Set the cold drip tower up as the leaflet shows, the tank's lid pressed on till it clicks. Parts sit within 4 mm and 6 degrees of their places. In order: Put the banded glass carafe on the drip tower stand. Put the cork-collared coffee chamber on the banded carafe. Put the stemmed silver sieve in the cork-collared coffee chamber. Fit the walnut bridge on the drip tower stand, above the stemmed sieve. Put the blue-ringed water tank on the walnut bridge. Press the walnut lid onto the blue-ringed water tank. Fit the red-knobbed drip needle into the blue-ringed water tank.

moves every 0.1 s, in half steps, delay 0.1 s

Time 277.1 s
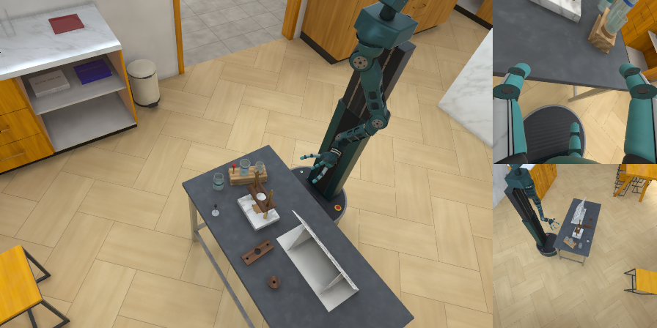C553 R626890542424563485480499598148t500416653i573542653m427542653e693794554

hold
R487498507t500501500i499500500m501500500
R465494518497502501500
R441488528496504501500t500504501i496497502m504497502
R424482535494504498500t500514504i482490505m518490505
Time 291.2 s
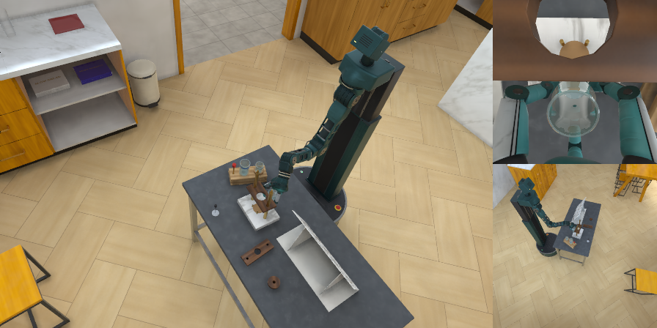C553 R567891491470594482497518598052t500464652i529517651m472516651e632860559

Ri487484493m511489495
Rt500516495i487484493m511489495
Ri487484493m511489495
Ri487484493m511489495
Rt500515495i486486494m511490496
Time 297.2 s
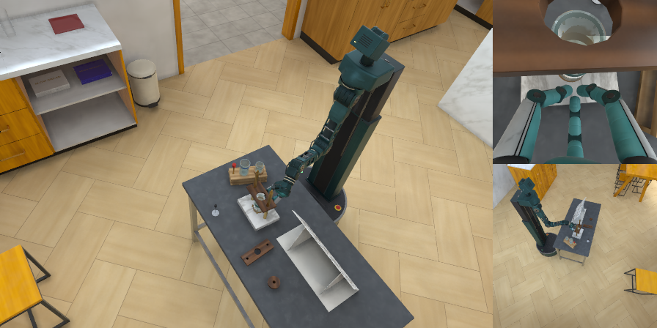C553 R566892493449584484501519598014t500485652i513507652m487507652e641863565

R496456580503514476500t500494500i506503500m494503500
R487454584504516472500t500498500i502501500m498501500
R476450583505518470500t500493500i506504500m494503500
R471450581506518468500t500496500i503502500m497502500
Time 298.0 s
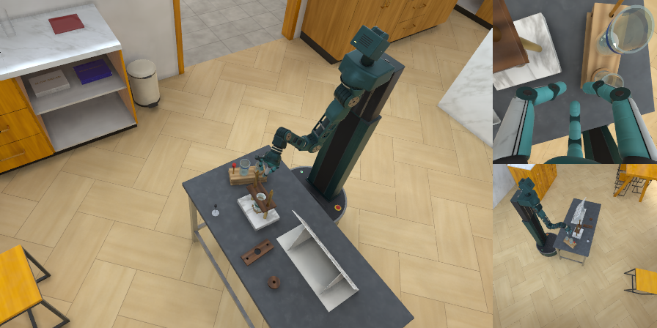C553 R558874527485599497530507595033t500474652i521512652m479512652e621858564

R470488570504514474500t500494500i507504500m494504500
R480496552502510482500t500490500i510506500m490506500
R488498532502504488500t500486500i513508500m487508500
hold
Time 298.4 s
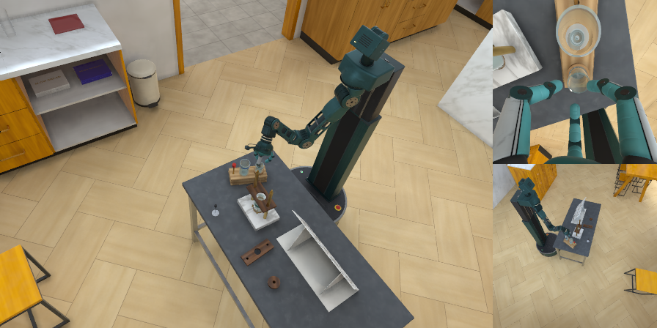C553 R553873539500600499538501593055t500464652i531518652m469518652e612854567

hold
hold
R500518500
R502534501501502503500
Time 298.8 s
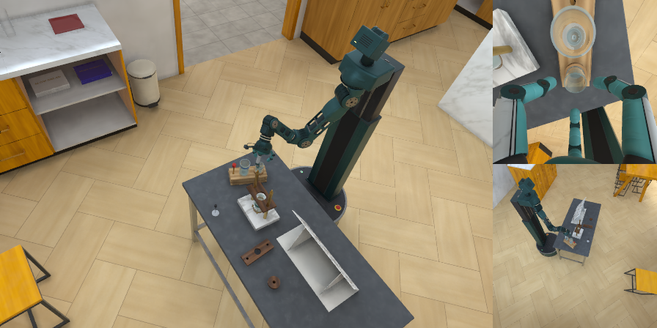C553 R553874540501600500538500593068t500458652i536521652m464521652e612854567

R502542501
R500540500t500502500i498499500m502499500
R500534500t500505500i496498500m504498500
R500524500
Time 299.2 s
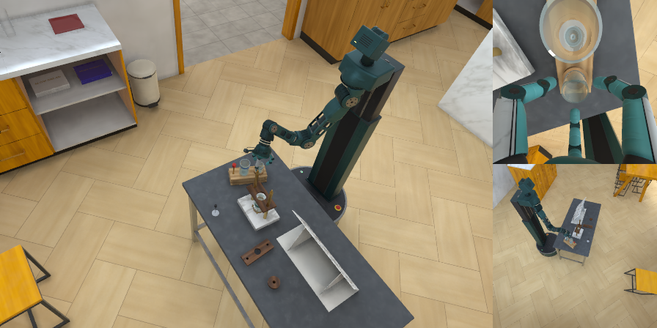C553 R553883540500600500538500592065t500459652i535520652m465520652e616857568

R500512500t500505500i496498500m504498500
Rt500504500i496498500m504498500
Rt500501500i499500500m501499500
Rt500506498i492496498m508495498
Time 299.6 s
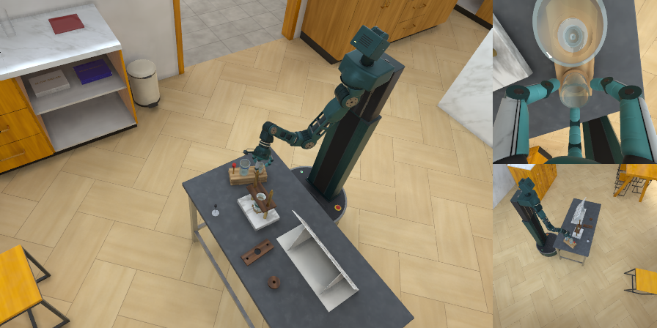C553 R553884540500600500539500592055t500465652i531518652m469518652e617857568

Rt500502500i499499500m501499500
Rt500504501i497498501m503498501
Rt500502501i498499501m502499501
Rt500504501
Rt500505500i496498500m504497500
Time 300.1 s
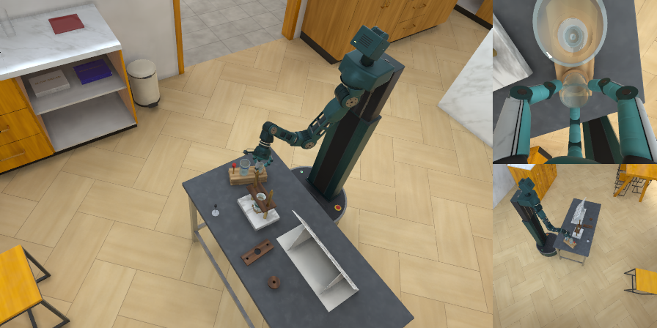C553 R553884540500600500538500592046t500469653i527516652m473516652e617857568

Rt500504499i495497499m505497499
Rt500514494i483490492m517490492
Rt500523489i472484484m528484484
Rt500525488i469482481m531482481
Ri469482482
R502496501
R502484501m530483483
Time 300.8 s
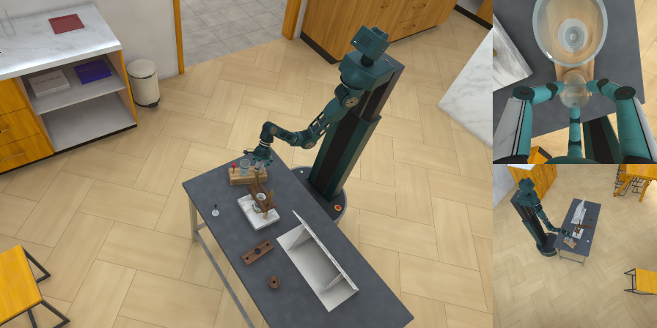C553 R553884540500600500538500592041t500472652i526515652m475514652e617857568

R500472500
R499462502
R501454498
R505444485498498499500
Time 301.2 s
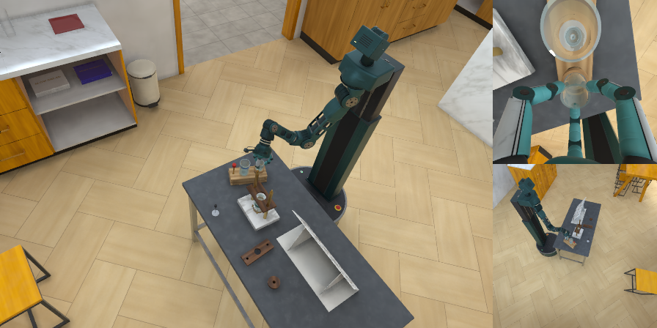C553 R553876540499600500539500592041t500472652i526515652m476514652e614855568

R513438466
R519440445497498501500
R523446426496496501500
R524448415494494500500
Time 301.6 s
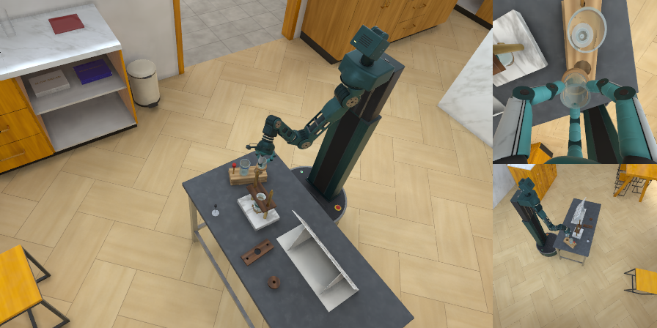C553 R556865531499600498537502593041t500472652i526515652m476514652e609852562

R522446415494494498500
R520446416492492498500
R517448417490490497500
R515446417490490497500
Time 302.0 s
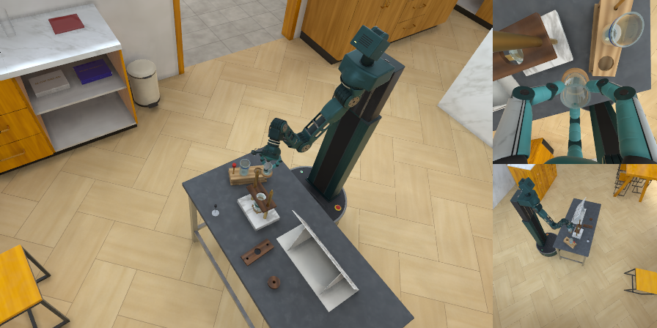C553 R561854512500600493532506595041t500472652i526515652m476514652e604846551

R511444418494488498500
R505442418498488499500
R496442419501488503500
R479448425507484504500m530484483
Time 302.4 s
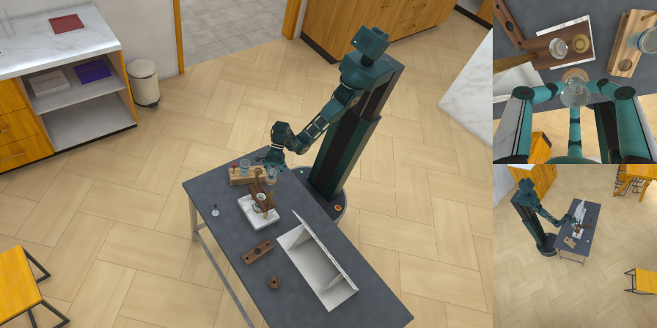C553 R563841494502600491523508597041t500472652i526515652m476514652e599835538

R464466432511478505500m530484483
R455506455511474505500m530484483
R454544479509472505500m530484483
R468564494504482501500m530484483
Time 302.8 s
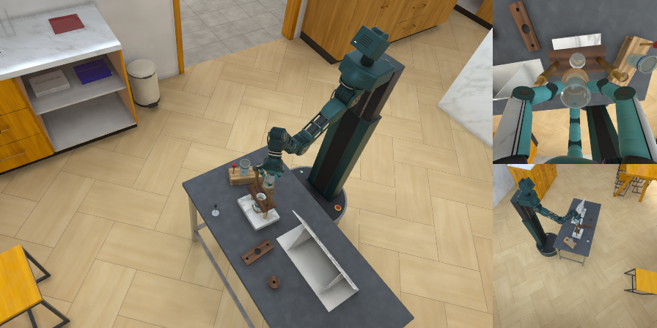C553 R555839482500600500506501600041t500472652i526515652m476514652e594825531

R485566500500492500500m530484483
R497556503m530484483
R501538503m530485483
R502520501m530485483
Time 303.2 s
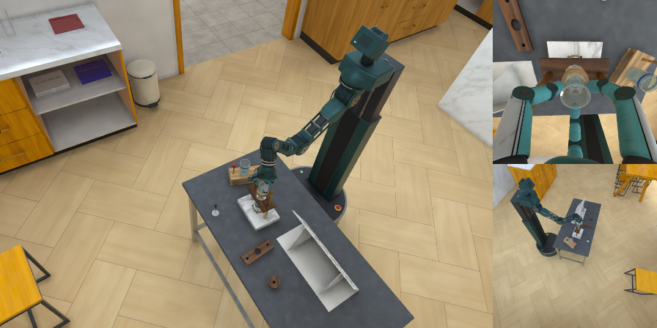C553 R552851481500600501500499600041t500472652i526515652m476514652e596829533

R500506500m530485483
Rm530485483
Rm530485483
Rm530485483
R500504500m530485483
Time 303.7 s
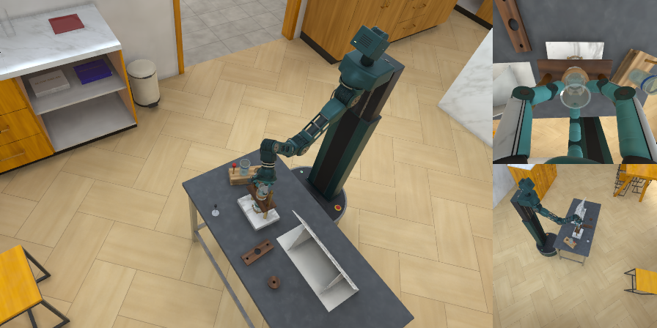C553 R552853481500600500500500600041t500472652i526515652m476514652e597830533

R500508500499500502500m530485483
R498512499m530485483
R498512499m530485483
R500512500m531485483
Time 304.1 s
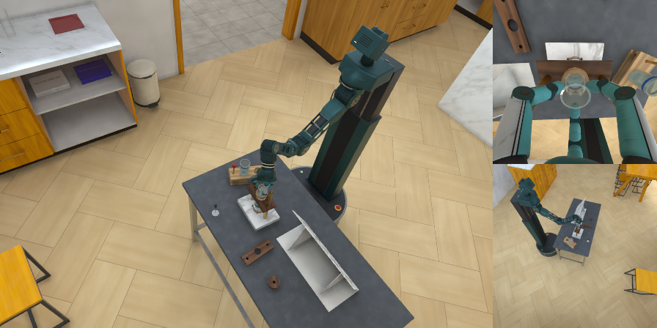C553 R552855481499600500500500600041t500472652i526515652m476514652e597831534

R500510500m531485483
R500510500m531485483
R500510500m531485483
R502508501m531485483
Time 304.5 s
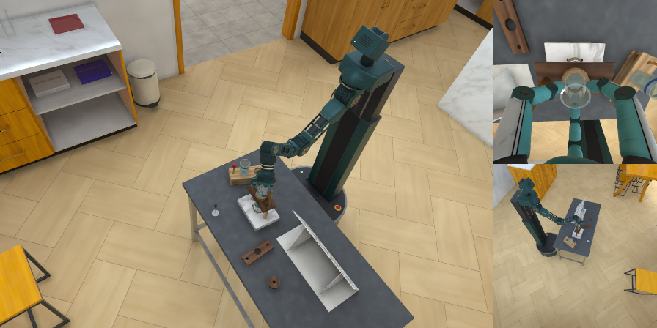C553 R552857481499600500500500600041t500472652i526515652m476514652e598832534

Rm531486483
R500504500m530486483
Rm530486483
Rm531486483
Rm531486483
R500502500m531486483
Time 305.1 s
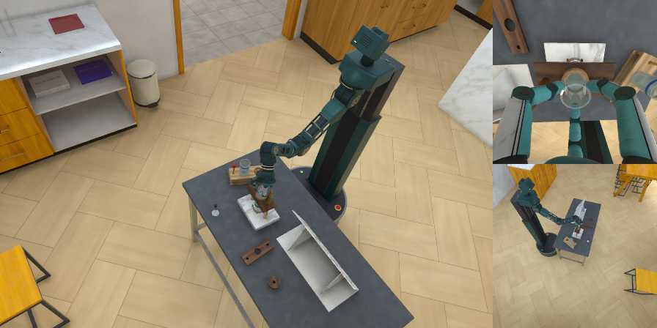C553 R552857481499600500500500600041t500472652i526515652m476514652e598832534

R500500500t500516494i478488490m521490491
Rt500504499i494497499m505498499
Rt500499500i501500500m499500500
Rt500499500
Rt500499499i501501499m499501499
Rt500498500i501501500m498501500
Rt500493500i505503500m494503500
Rt500492500i506504500m494504500
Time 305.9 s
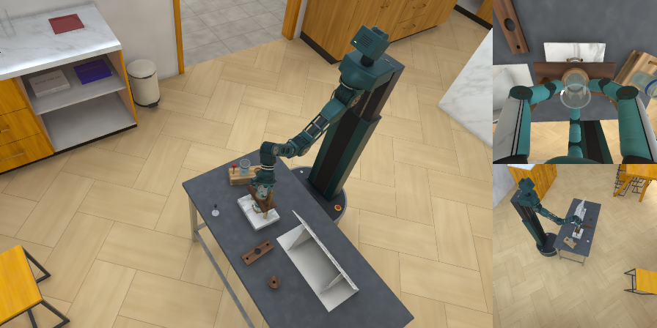C553 R552858481499600500500500600049t500468652i529517652m472516652e598832534

Rt500494500i504502500m495503500
Rt500498500
R500492500m499501501
R499472502
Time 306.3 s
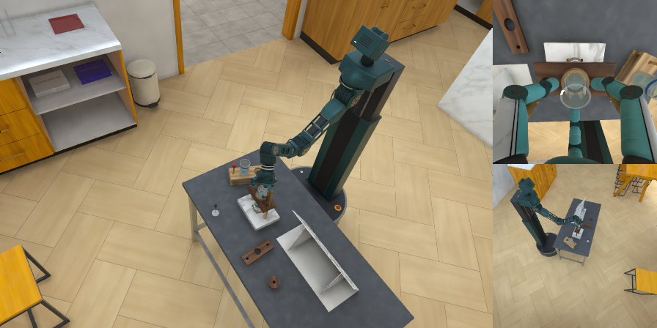C553 R552856481499600500500500600060t500462652i533519652m467519652e598832534

R501448503498498499500t500502501i498499501m502499501
R505426506494494500500t500504499i494497499m506496498
R515414511487488500500t500500501i500500501m501500500
R532414518479480502500t500504500i497498500m504498500
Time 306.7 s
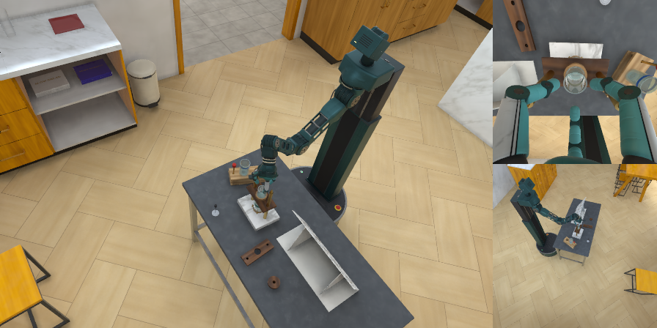C553 R554842482498600495495505600053t500465652i530517652m471517652e594827534

R550434520474480504500t500504501i497498501
R572476516477490512500t500504499i494497499m505497499
R589518509483500520500t500512497i485491495m514492495
R595546504487496529500t500502500i499499500m501499500
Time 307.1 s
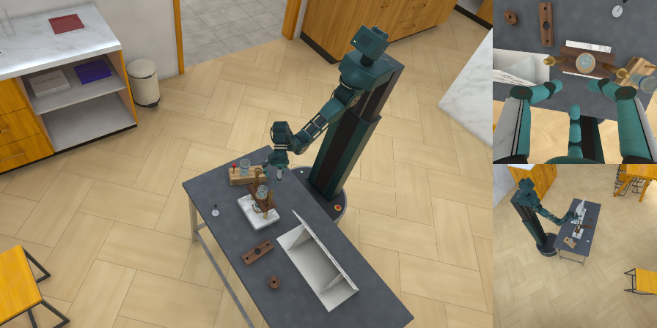C553 R568835485489597477486521597041t500470652i524514651m476514651e601837538

R591558503487490534500t500506499i494496498m506497499
R583564503484488531500t500497502i505503503m496502503
R577566503480490523500t500501501i501500502m500500502
R570564503478494516500t500503499i497498499m503498499
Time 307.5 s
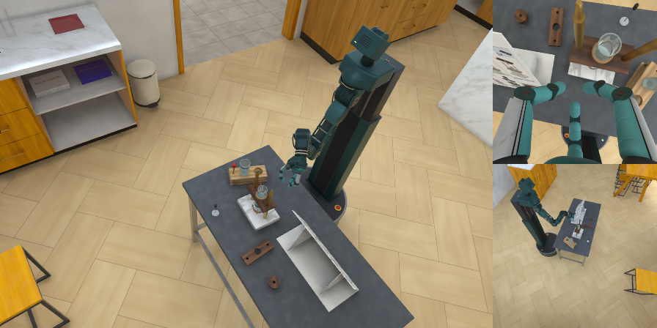C553 R586849485470589464473528592037t500473652i523513652m477513652e625856550

R563558501478496510500t500501500i499500500m500500501
R548548500480498504500t500504499i495497498m505497498
R534534500485500502500t500498501i502501501m499501501
R517518499491500501500t500500501
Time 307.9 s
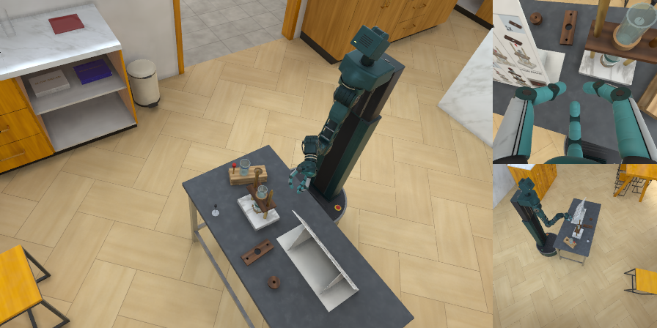C553 R597859485466581452470539587030t500476652i520511651m480511651e642863566

Ri502501501
hold
hold
hold
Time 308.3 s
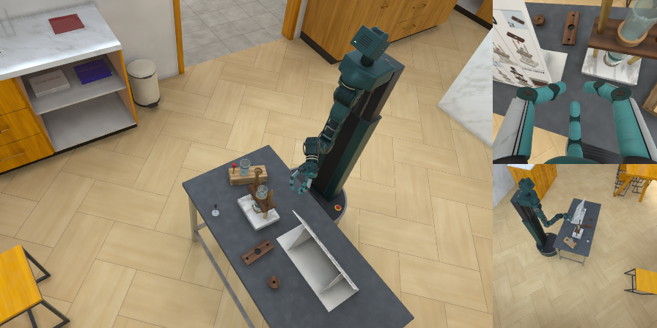C553 R597859485466580451470541586034t500475653i522513652m478512652e644863567

B500500497
B500500492
B500500486
B500500482
B500500477
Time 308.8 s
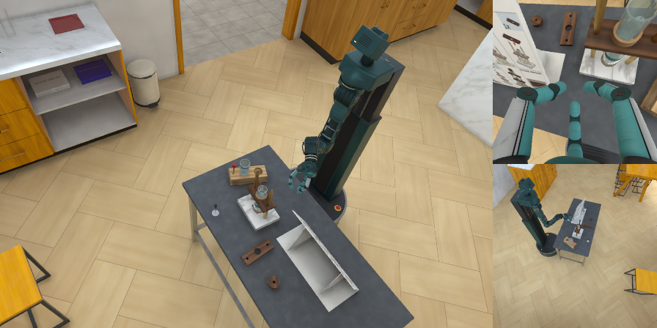C553 R594859487465580452472540587034t500475653i522513652m478512652e643863568

R499500502 B500500472
B500500467
B500500463
R497500501 B500500459
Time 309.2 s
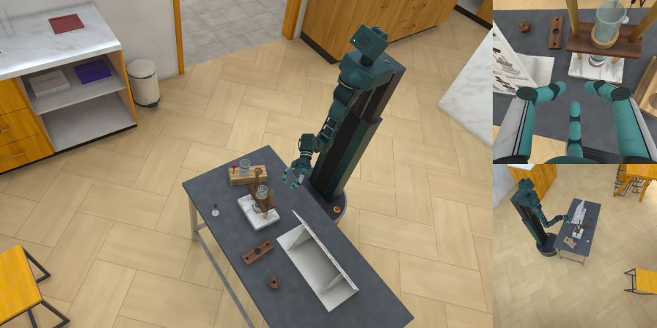C553 R584859495460580455481540590034t500475653i522513652m478512652e641863570

B500500455
B500500450
B500500446
B500500442
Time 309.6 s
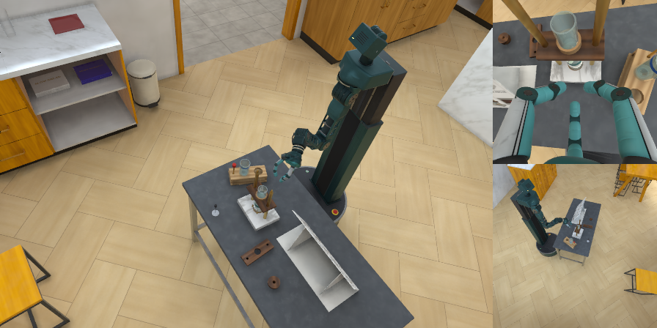C553 R573859507455580461493540591034t500475653i522513652m478512652e639863574

B500500439
B500500435
B500500433
B500500429
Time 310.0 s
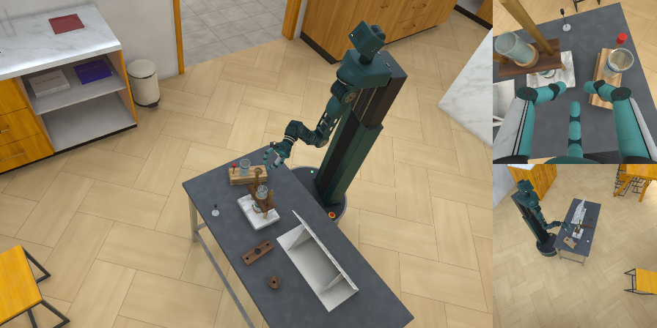C553 R559859526448580470510540591034t500475653i522513652m478512652e637863580

B500500427
B500500424
B500500422
B500500419
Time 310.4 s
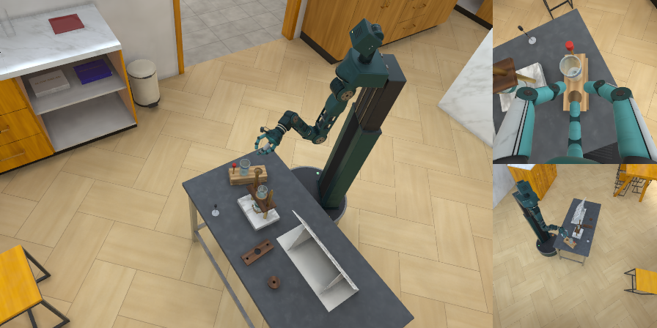C553 R548859552443580483530540586034t500475653i522513652m478512652e636863587

B500500418
B500500417
B500500416
B500500414
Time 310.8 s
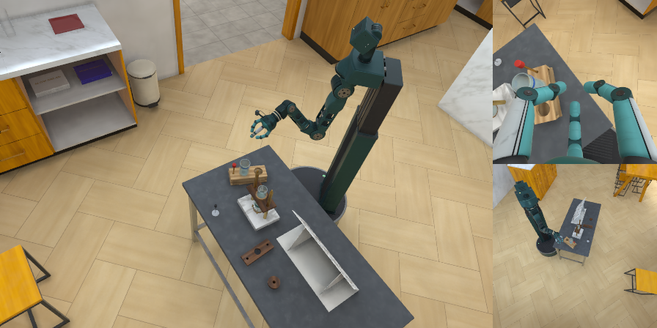C553 R543859582440580497551540576034t500475653i522513652m478512652e636863595

B500500414
B500500413
B500500413
B500500414
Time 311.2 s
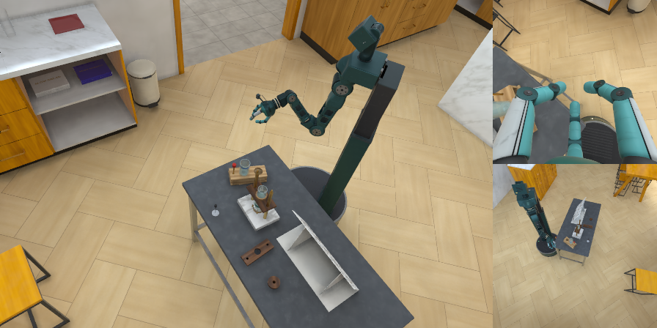C553 R546859615442580513569540560034t500475653i522513652m478512652e639863603

B500500413
B500500414
B500500416
B500500417
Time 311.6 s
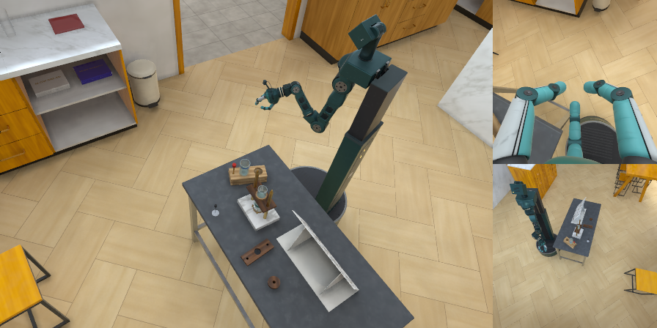C553 R557859645447580528582540540034t500475653i522513652m478512652e644863609

B500500419
B500500421
B500500423
B500500425
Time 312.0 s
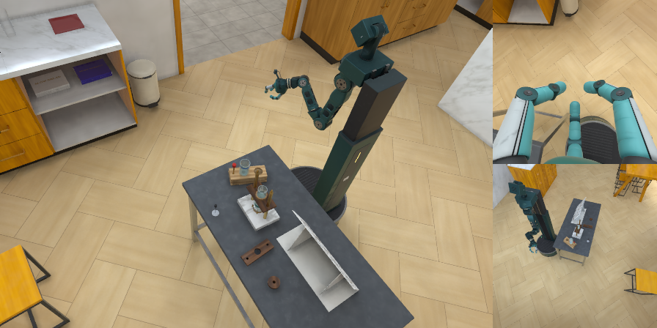C553 R577859673456580541590541516034t500475653i522513652m478512652e650863614

B500500429
B500500432
B500500435
B500500437
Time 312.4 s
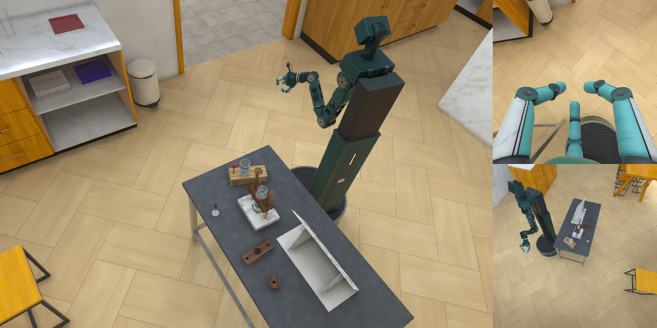C553 R594859688465580548591541500034t500475653i522513652m478512652e656863617

B500500442
B500500445
B500500449
B500500453
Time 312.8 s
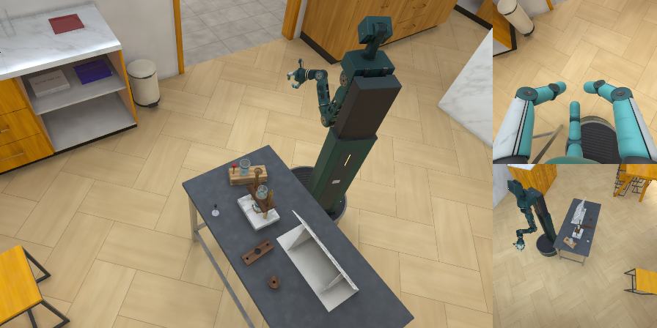C553 R613859699474580554590541484034t500475653i522513652m478512652e661863619

B500500458
B500500462
B500500466
R498500499 B500500471
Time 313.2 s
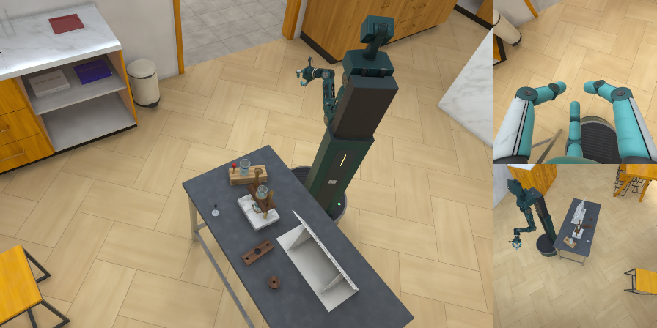C553 R628859706481580557587541471034t500475653i522513652m478512652e665863619

B500500477
B500500481
B500500486
B500500490
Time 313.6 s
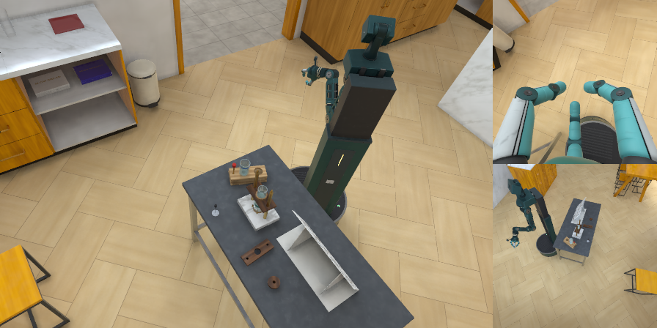C553 R635859708485580558585541466034t500475653i522513652m478512652e666863619

hold
B502500501
B506500509
B511500517
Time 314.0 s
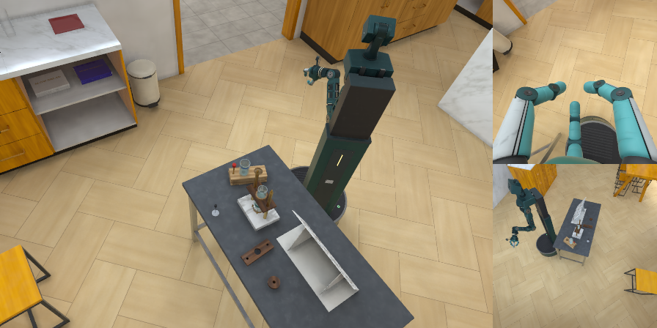C553 R636859708485580558585541466034t500475653i522513652m478512652e666863620

B516500525
R497502503 B521501532
B526501539
B530501544
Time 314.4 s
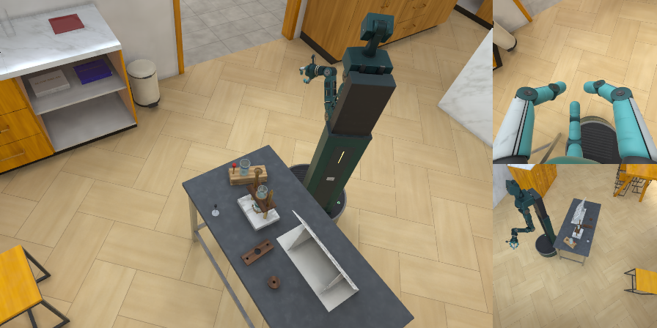C553 R626859713480580557587541473034t500475653i522513652m478512652e664863629

B535502550
B539502556
R497500501 B542502561
B545503566
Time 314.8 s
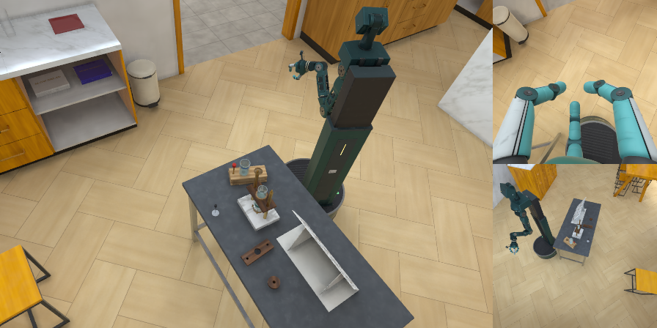C553 R607859721472580553590541487034t500475653i522513652m478512652e657863644

B549503572
B551504574
B554504578
R498502499 B555504579
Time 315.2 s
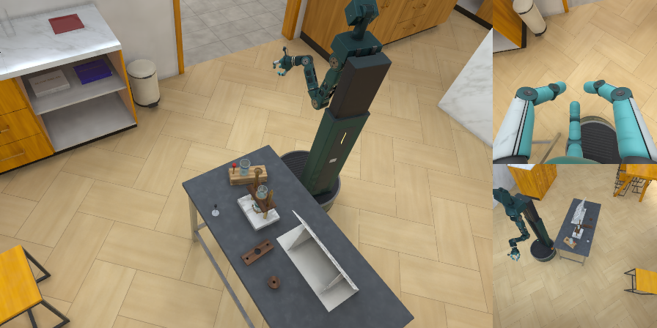C553 R578859726461580545591541508034t500475653i522513652m478512652e643863663

B556504581
B556505582
B557505582
B557505581
